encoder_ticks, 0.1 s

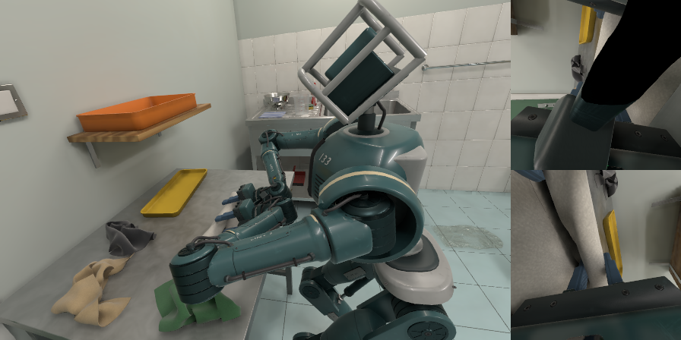R joints 84 21 -111 129 6 -105 21, 454 -50 858, 94 -1 -34, 34 -1 94, 28. L joints 81 25 -109 137 2 -109 17, 422 69 871, 94 -1 -34, -34 1 -94, 42. Torso joints 272. Base. Camera 121 606 1330, 28 -86 -42, -96 -26 -10
3000,2292,786,3511,2111,857,2290,28,2972,2338,808,3610,2076,803,2245,42,272,0,0,2048

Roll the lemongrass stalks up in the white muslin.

3000,2292,786,3512,2111,857,2291,25,2969,2332,814,3624,2081,782,2244,42,272,0,0,2048
